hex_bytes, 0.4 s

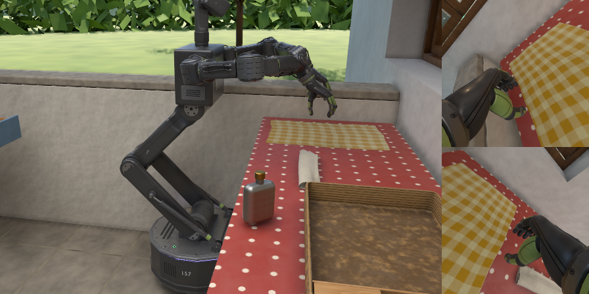R 406 425 1621, -1 100 0, 98 1 -19, 54, tips 15 12 125, 21 81 126, 4 81 125, -12 81 122, -28 84 109. L 461 425 1916, 0 100 0, -98 0 19, 54, tips 15 -12 124, 21 -81 126, 4 -81 126, -12 -81 122, -27 -84 109. Base. Camera 565, 0 33 94, 100 -1 0

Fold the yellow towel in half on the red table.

89B97FBAA7C07F17E671D8008008008008008008008008008008008008008008007A4692BAD8218007EC71A800800800800800800800800800800800800800800800800800800
